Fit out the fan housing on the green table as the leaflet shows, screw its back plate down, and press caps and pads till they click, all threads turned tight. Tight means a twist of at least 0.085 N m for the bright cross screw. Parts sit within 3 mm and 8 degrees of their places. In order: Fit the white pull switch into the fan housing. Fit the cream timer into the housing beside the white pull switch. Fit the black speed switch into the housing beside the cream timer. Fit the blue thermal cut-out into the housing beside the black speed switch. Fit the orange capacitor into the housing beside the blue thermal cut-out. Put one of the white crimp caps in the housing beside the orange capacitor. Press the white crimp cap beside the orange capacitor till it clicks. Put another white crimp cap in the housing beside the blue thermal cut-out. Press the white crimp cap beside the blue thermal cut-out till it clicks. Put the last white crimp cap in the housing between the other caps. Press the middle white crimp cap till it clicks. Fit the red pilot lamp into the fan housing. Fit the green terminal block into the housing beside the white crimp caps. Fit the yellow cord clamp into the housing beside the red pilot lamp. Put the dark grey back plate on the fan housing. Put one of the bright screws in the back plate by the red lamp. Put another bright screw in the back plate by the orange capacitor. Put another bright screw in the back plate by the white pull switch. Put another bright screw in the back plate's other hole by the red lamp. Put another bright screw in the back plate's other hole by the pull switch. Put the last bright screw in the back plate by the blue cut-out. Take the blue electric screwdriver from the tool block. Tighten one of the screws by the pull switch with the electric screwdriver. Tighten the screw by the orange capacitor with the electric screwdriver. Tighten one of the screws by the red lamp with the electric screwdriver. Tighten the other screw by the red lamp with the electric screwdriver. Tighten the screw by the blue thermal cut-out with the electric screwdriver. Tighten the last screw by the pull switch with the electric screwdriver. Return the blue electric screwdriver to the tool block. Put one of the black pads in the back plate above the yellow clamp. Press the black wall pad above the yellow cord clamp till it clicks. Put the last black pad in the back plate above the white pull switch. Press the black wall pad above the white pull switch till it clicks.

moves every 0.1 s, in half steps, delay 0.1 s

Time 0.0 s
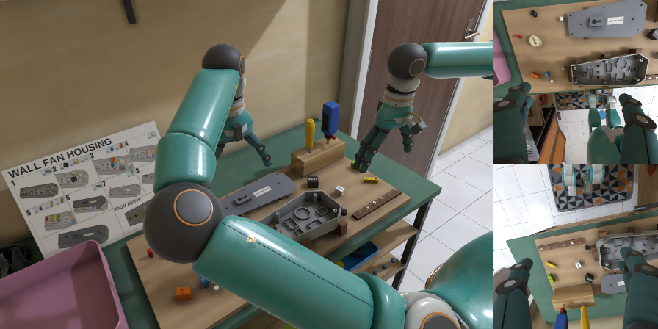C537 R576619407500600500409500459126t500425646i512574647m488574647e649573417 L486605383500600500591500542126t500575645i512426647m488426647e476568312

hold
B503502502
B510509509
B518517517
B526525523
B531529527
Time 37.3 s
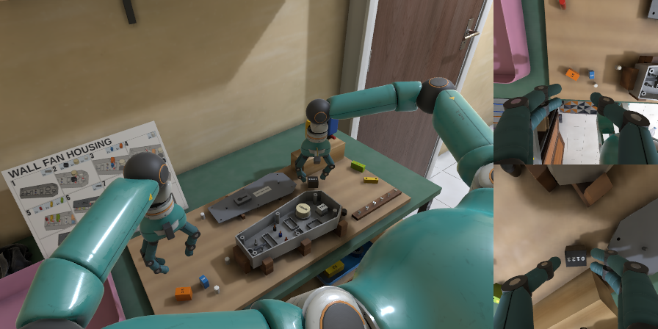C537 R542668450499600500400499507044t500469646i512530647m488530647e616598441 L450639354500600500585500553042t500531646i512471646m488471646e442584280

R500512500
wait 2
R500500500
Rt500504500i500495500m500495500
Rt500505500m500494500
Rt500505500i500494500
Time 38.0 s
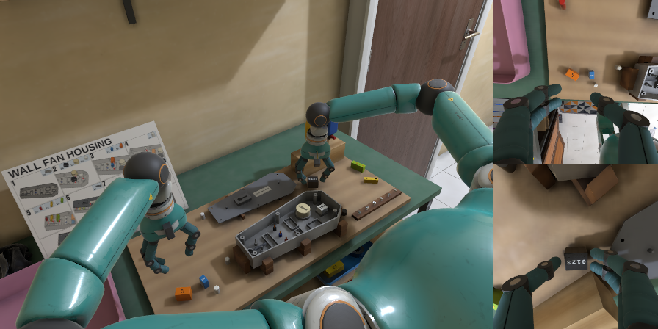C537 R542670450499600500400499507041t500470646i512529647m488528647e616599441 L450639354500600500585500553042t500531646i512471646m488471646e442584280

Rt500502500i500498500m500499500
Rt500507498i500494498m500494498
Rt500514496i500490497m500489497
Rt500500501i500498500m500498500
Rt500504499i500497499m500497499
Rt500509497i500493498m500493498
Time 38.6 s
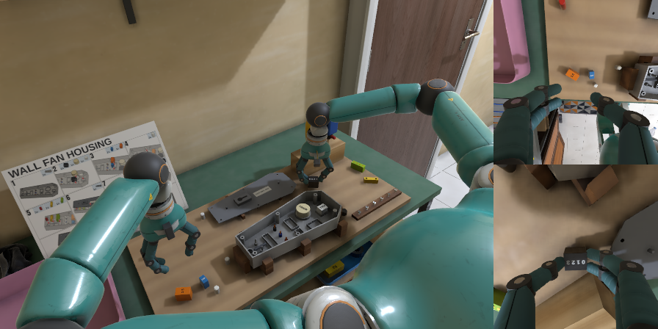C537 R542670450499600500400499507030t500476645i512523646m488523646e616599441 L450639354500600500585500553042t500531646i512471646m488471646e442584280

Rt500512496i500491498m500491498
Rt500510497i500493498m500493498
Rt500510497i500492498m500492498
Rt500509497i500493498
Rm500493498
Ri500494499
R500496500t500508498
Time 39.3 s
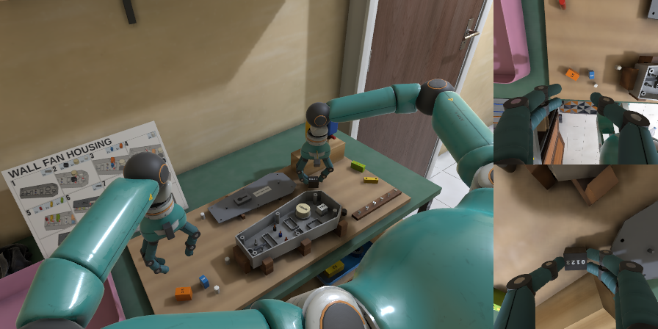C537 R542670450499600500400499507029t500476645i512523646m488522646e616599441 L450639354500600500585500553042t500531646i512471646m488471646e442584280

R500484500
R499470497m500494498
R496458477502492501500
R495450456500484500500t500507498
R492446437500478500500i500495499m500495499
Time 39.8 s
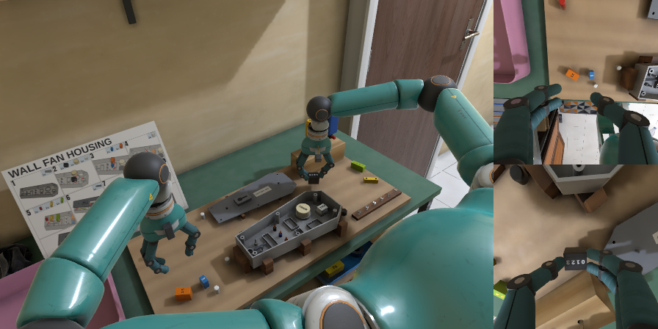C537 R542662447498600501400498502030t500476645i512523646m488522646e616597441 L450639354500600500585500553042t500531646i512471646m488471646e442584280

R489446426500474500500
R489450421498472499500e490466492
R489456417498470499500
R489472410498468499500
R489494408498468499500 L498502499
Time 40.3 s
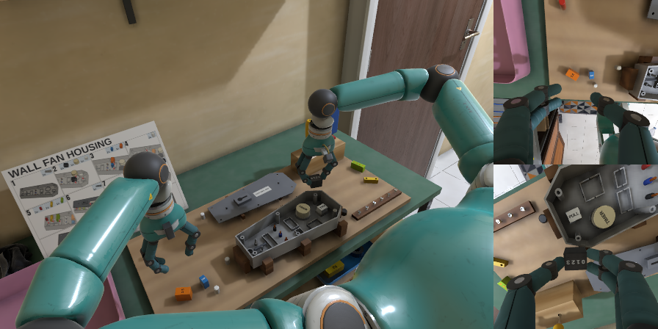C537 R539649426498600500403498476030t500476645i512523647m488523646e614589439 L450639354500600500585500553042t500531646i512471646m488471646e442583280

R489512408500468500500
R489524410499470502500 L500500500
R490530419497472501500
R492532435498476499500e459506495
R495534462
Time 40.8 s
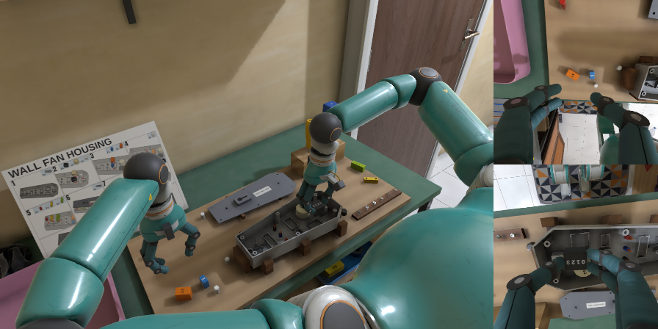C537 R536654402498600499413498450030t500476645i512523647m488523646e603589438 L450639354500600500585500553042t500531646i512471646m488471646e442583280

R499532487500496500500
R501520498
hold
hold
hold
hold
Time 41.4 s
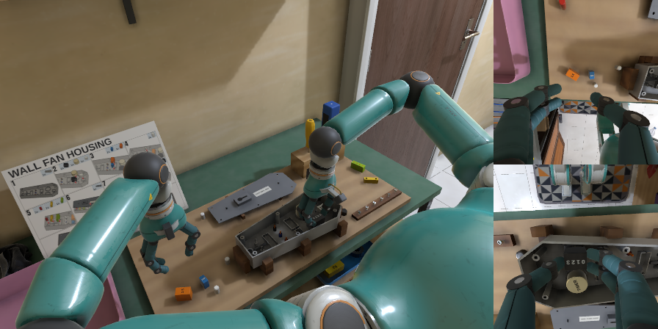C537 R535659399498600499415498447030t500476645i512523647m488523646e599591438 L450639354500600500585500553042t500531646i512471646m488471646e442583280

R499502502
R499504504500498500500
R499506504
R499508502
R500508500
R501510498
